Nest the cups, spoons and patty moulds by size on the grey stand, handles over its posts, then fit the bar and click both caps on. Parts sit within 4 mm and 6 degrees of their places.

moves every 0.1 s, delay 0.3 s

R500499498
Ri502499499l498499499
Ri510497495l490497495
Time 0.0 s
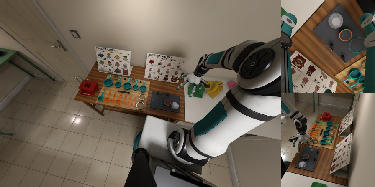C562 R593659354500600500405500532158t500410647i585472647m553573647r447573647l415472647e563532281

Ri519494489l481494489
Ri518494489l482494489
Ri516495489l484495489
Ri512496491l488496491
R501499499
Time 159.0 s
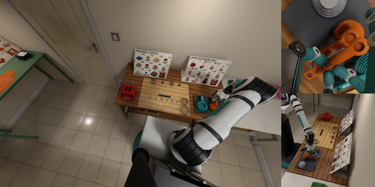C562 R686714349506600499402506519016t500484632i594470643m509513632r491513632l403468642e618589301

hold
R499499499
hold
R498499499
hold
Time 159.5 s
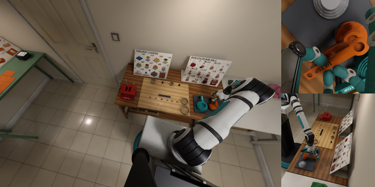C562 R687716349507600499402507519016t500484632i594470643m509513632r491513632l403468642e618590301

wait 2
R499501500
R499502500
R499503500
R499504500
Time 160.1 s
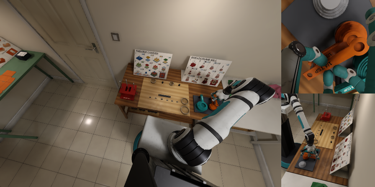C562 R686716349507600499402507519016t500484632i594470643m509513632r491513632l403468642e618590302

R499506499m500498500r500498500
R499506499
R499507499
R499509499
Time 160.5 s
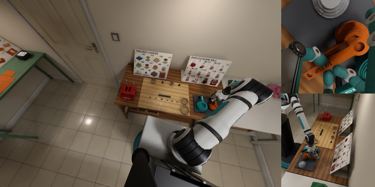C562 R686718350507600499402507519016t500484632i594470643m509513632r491513632l403468642e618591302

R499508499t500504498m500497499r501497499
R499505499
R499504499
R499503499
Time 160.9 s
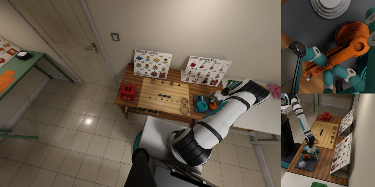C562 R686722350506600499402507519016t500484632i594470643m509513632r491513633l403468642e619594302

hold
Rt500503497i501499499r500498499l494499496
Ri502499499l494498495
Ri504499498l493498495
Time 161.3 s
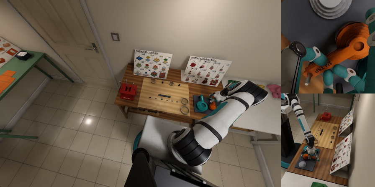C562 R686724350507600499402507519016t500484633i594470643m509513633r491513633l403468642e619596303

Rt500502498i502499499m500499499r500499499l496499497
Rt500501500i499500500r500499500l499500500
Rt500500501i497501501m500501500r500501500l502501501
Rt500499500i498501501m501501500
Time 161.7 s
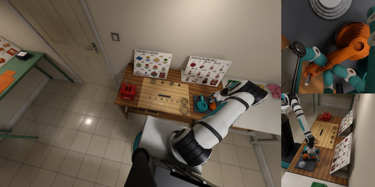C562 R686724350507600499402507519016t500484632i597469641m509513632r491513633l400467640e619596302

Rr499501500l501500501
Rt500498500m501501500r499501500l503501502
Rt500495500i508497495m503504500r497504500l494498496
Rt500492500i513496491m504506500r495506500l490497493
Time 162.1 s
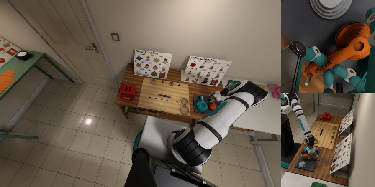C562 R686724350507600499402507519017t500484633i594469642m510514632r491514633l401468641e619596303

Rt500490500i514495490m506508500r494508500l488496490
Rt500490500i511496492m507509500r493509500l492497493
Rt500490504m507510504r493510504l493498494
Rt500491506i504499497m506509507r494509507l493498494
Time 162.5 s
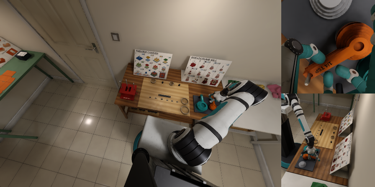C562 R686724350507600499402507519029t500477633i603467637m513518632r487518632l395466636e619596303

Rr496506506l496499496
Rl498499498
Rt500497502
Rt500499500l497499497
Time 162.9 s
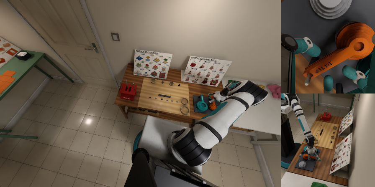C562 R686724350507600499402507519055t500465637i612463630m521529637r479529637l388464631e619596303

Rl499500499
Rt500501499
Rl499500499
R499495500l498499498
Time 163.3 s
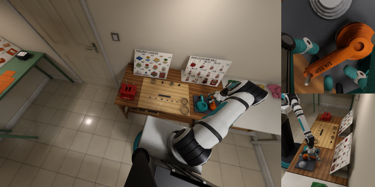C562 R686724350507600499402507519059t500462639i612464630m522530639r478530639l388464630e619596303

R499489500
R498480499
R496474500500501500500l499500499
R489469506500505500500
R479469513500508500500
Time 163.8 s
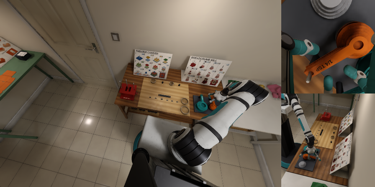C562 R686722350507600499402507519059t500463639i612464630m522530639r478530639l388464630e619595302

R468478520500510501500
R459490525500510501500l498499498
R456500527501510501500
R455505527501510501500
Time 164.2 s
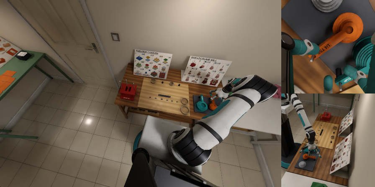C562 R682710353507600499404507526059t500463639i612464630m522530639r478530639l388464630e615584303

R456508526501510501500l500500499
R456509527501510501500
R456509527500510501500l500500499
R456509527500510501500l498499498
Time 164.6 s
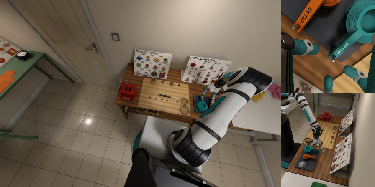C562 R664709364505600498409506540059t500463639i612464630m522531639r478530639l387463629e607580309

R456509527501510501500l498499498
R456509527501510501500
R457509526501510501500l496499496
R457509526501510501500l496499496
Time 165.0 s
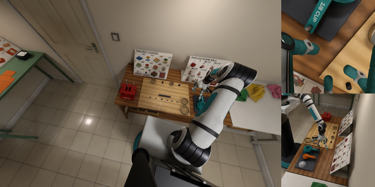C562 R646713376504600498416505554059t500463639i612464630m522531639r478530639l391464632e599581316

R457509527501510501500
R457509527501510501500
R457509526501510501500l497499498
R457509526501510501500
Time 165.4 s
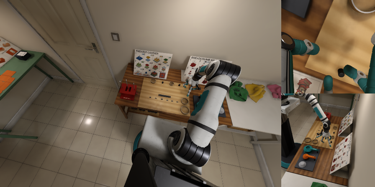C562 R627718388503600498425503566059t500463639i612464630m522530639r478530639l390464632e590585323

R459509525501510501500
R461509523501510501500
R468508520501510501500
R475508515501509501500
